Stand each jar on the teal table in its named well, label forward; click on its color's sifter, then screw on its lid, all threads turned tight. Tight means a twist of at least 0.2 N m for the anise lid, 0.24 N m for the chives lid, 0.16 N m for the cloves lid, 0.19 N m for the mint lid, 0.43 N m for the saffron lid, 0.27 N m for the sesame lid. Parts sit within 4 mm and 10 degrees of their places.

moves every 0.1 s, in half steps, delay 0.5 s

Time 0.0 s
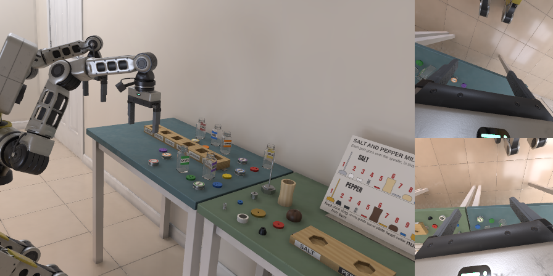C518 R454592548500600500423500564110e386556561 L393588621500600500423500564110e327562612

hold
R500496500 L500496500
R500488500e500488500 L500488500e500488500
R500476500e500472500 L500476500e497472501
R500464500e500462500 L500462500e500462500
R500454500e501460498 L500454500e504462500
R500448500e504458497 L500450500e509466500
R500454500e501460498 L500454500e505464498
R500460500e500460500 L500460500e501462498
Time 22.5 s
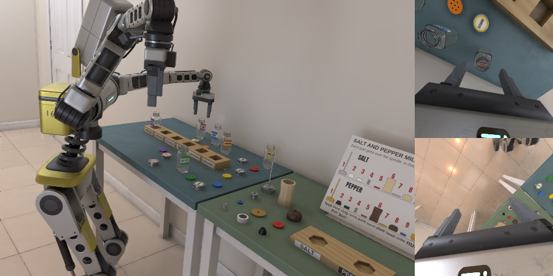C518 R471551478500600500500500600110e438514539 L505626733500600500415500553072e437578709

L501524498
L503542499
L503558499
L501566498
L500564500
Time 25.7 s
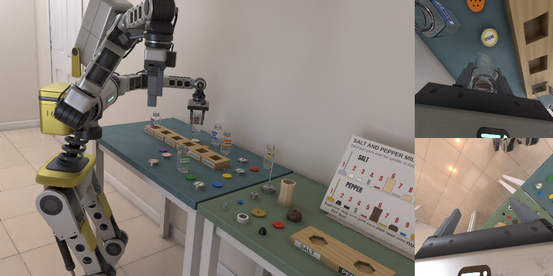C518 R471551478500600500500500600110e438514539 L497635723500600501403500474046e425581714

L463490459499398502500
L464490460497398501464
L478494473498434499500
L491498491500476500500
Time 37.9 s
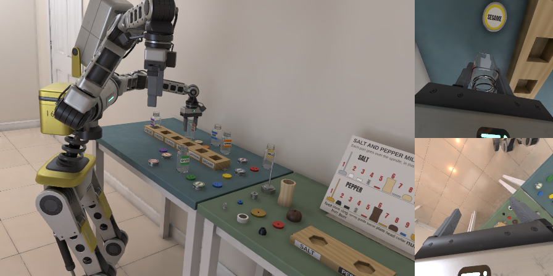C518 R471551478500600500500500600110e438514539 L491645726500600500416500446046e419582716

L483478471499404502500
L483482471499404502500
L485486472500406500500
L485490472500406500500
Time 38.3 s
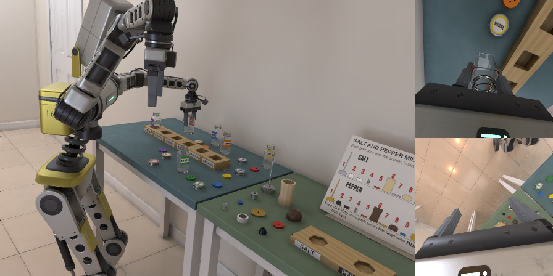C518 R471551478500600500500500600110e438514539 L489637722500600500448500415046e416581717

L485492472500404500500
L485494472500404500500
L485494472500404500500
L485494472500404500500
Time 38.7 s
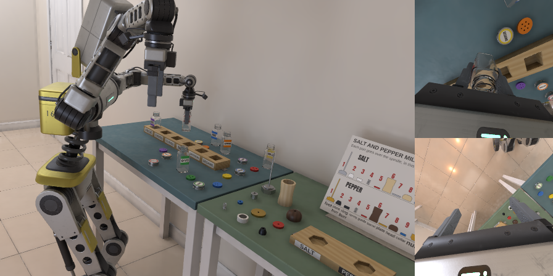C518 R471551478500600500500500600110e438514539 L485632716500600500518500402046e412580717

L485494472498404499500
L483494471498404499500
L483494471499406502500
L486496475499410502500
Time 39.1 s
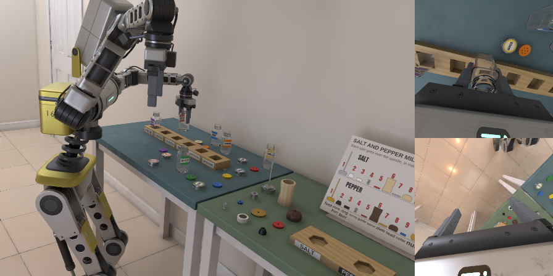C518 R471551478500600500500500600110e438514539 L482630710500600500579500438046e410579718

L488498476500418500500
L489506481500436500500
L493512487500456500500
L496514494500476500500
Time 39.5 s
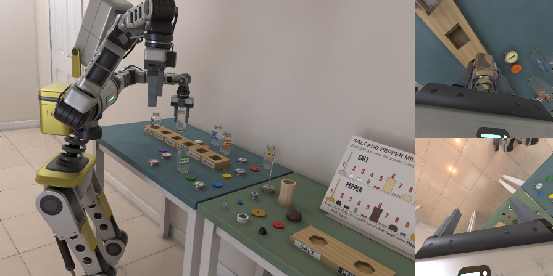C518 R471551478500600500500500600110e438514539 L478629704501600500600499507046e407579718

L499512497500490500500
L498508499
L500506500
hold
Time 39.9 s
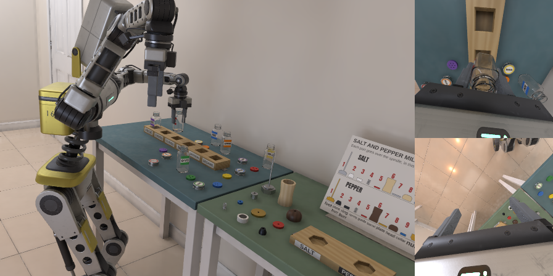C518 R471551478500600500500500600110e438514539 L475630699500600500581500558046e406578718

L501502498
hold
L500500500500498500500
L500498500
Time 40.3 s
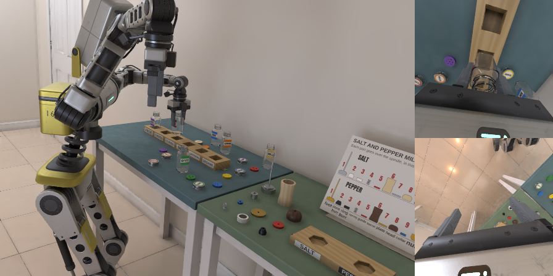C518 R471551478500600500500500600110e438514539 L475632698500600501576500564046e406578718

hold
L500500500
L500512500
L502526501
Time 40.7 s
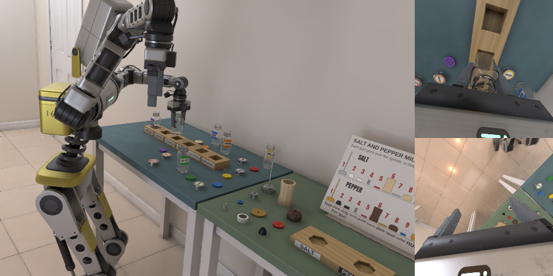C518 R471551478500600500500500600110e438514539 L475633698500600501576500564046e406579718

L502538501
L500544500
L500538500
L500530500
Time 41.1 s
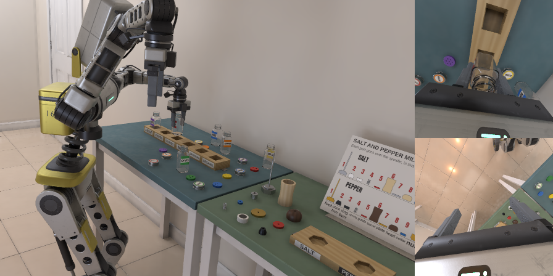C518 R471551478500600500500500600110e438514539 L475634698500600500576500565046e406579718

L500516500
hold
hold
L500500500500500500518
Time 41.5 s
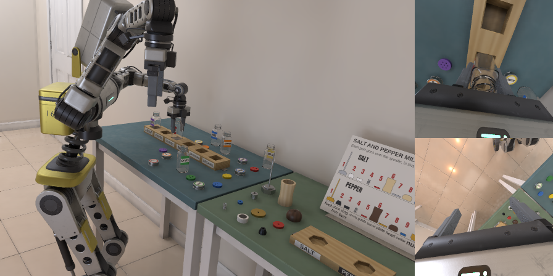C518 R471551478500600500500500600110e438514539 L475643698500600500576500565046e407579718

hold
hold
hold
L500498500
L500486500
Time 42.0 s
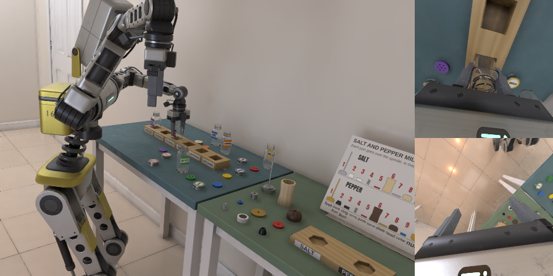C518 R471551478500600500500500600110e438514539 L476645698500600500576500565046e407580718

L500470500
L500444500
L501420498500502500500
L502412483500512500500
L505422462499524502508
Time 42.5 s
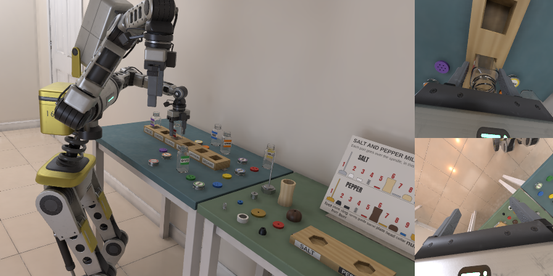C518 R471551478500600500500500600110e438514539 L476644698500600500576500565064e407580718

L511452434499544502500
L513480408500560500500
L515496391500570500500
L518500384500576500500e581512481
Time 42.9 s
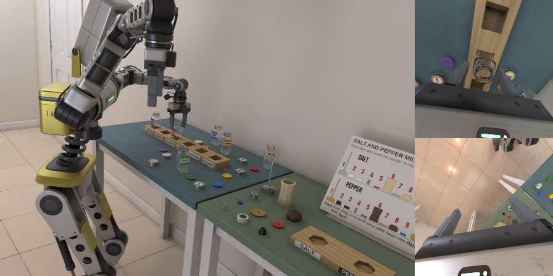C518 R471551478500600500500500600110e438514539 L476630698500600500577499564064e407578718

L519502382500578500500
L517502381500578500500
L517502381499576502500
L517502381497576501500
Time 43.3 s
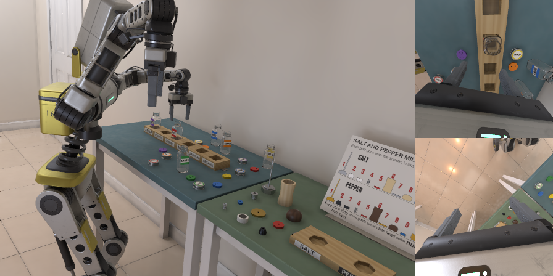C518 R471551478500600500500500600110e438514539 L478621681500600500595500531072e419581716

L517502381498576499500e590494431
L518500384498574499500e582486427
Re500496500 L516500396500568500500e570488428
L511506411498558499500e553478439
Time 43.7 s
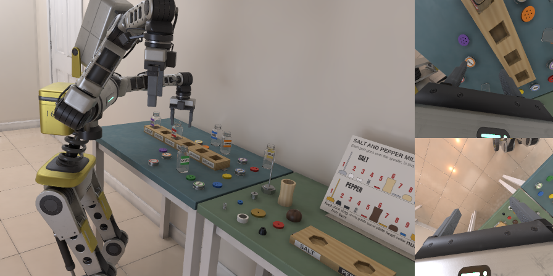C518 R471551478500600500500500600110e438514539 L482621655500600501596500472072e441584707

Re501506498 L509514437498542499500e534486454
L507516459498526499500
L502520479500514500500
L502516492500506500500
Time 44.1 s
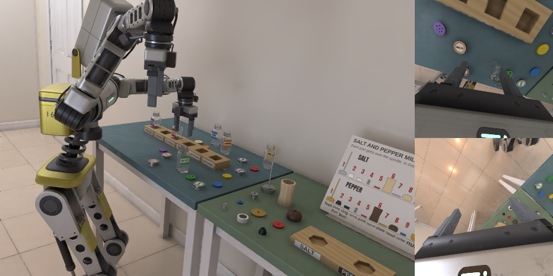C518 R471550478500600500500500600110e438514539 L486621629500600500565500424072e459582691

L501510498
L500506500
hold
L500502500
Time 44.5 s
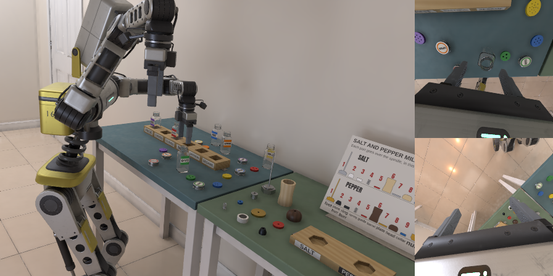C518 R471551478500600500500500600110e438514539 L488625616500600500540500408072e465581683

hold
hold
hold
L500510500
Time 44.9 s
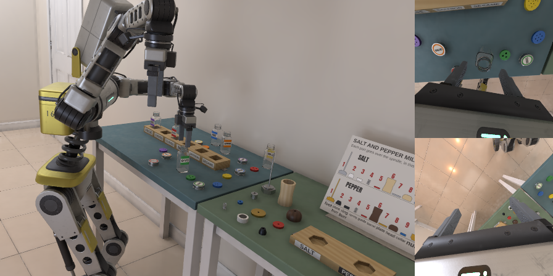C518 R471551478500600500500500600110e438514539 L488627616500600500539500408072e465582683

L500522500
L502542501
L502558501
L500566500
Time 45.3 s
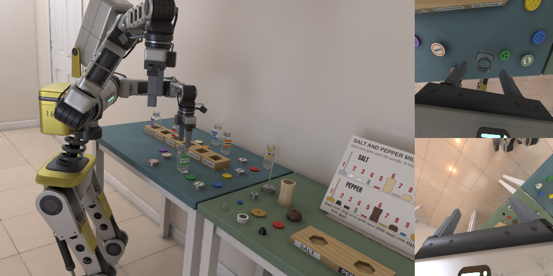C518 R471551478500600500500500600110e438514539 L488627616500600500539500408072e465582683

L500564500
L500548500
L500528500
L500512500
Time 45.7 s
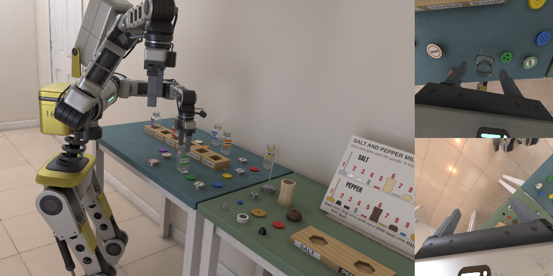C518 R471551478500600500500500600110e438514539 L488636616500600500539500408072e464586683

hold
hold
L498500499500500500464
hold
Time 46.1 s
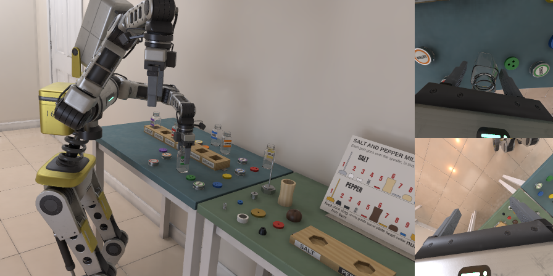C518 R471551478500600500500500600110e438514539 L488646616500600500539500408072e463592683

hold
L500500500
hold
hold
L501488503500502500500
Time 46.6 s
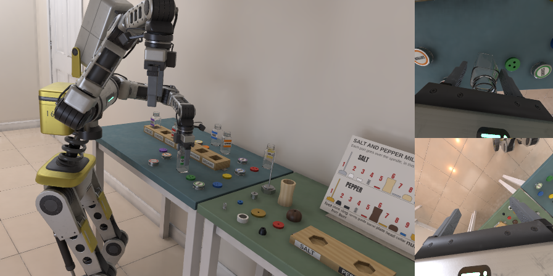C518 R471551478500600500500500600110e438514539 L488647616500600500539500408046e463592683

L497472510500504500500
L490458533500512500500
L484450559500520500500
L478448583500530500500
L473450598500536500500
L469452605499538502500
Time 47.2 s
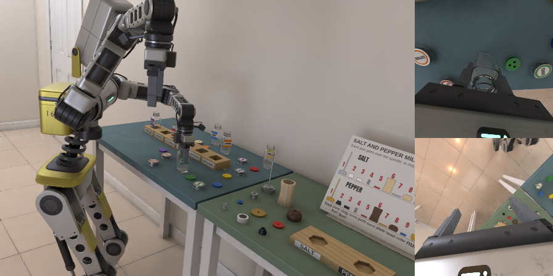C518 R471551478500600500500500600110e438514539 L488645616500600500538500407046e463590684

L468452607502538501500
L471452606502538501500
L471452606500538500500
L471452606500538500500
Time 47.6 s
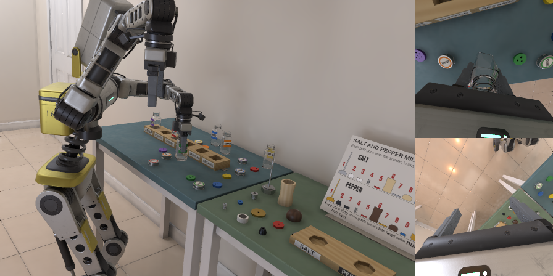C518 R471551478500600500500500600110e438514539 L484634631500600500520500402046e452585699

L470454608502538501500
L470456608502538501500
L470460608500540500500
L469470610500542500500
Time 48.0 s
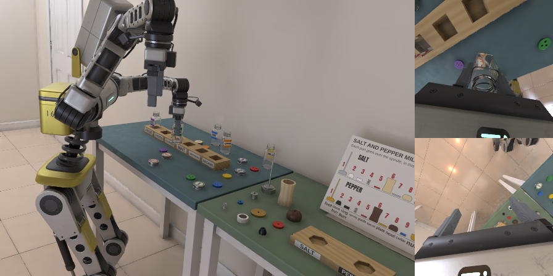C518 R471551478500600500500500600110e438514539 L477623654500600500491500400046e431580712

L468482612502542501500
L468506612502540501500
L471532606500538500500e436504499
L475558590500534500500
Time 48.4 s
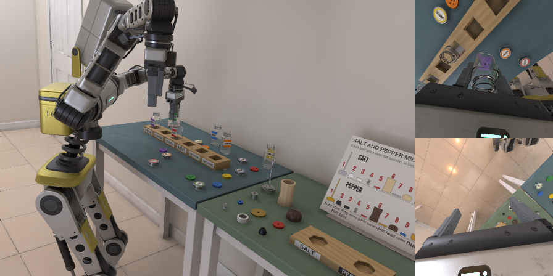C518 R471551478500600500500500600110e438514539 L470613678500600500463500407046e410577718

L481574569502526501500
L486572545503516499500
L495558524501510498500
L498538508
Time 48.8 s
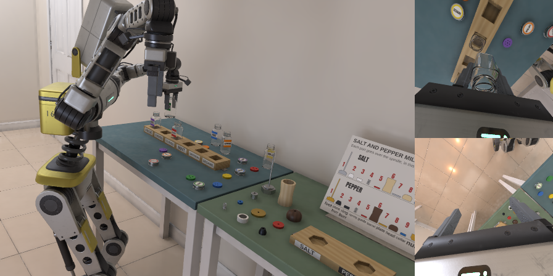C518 R471551478500600500500500600110e438515539 L463612703500600499437499423046e394577718

L499522502
L500512500
L501506498
L501502498
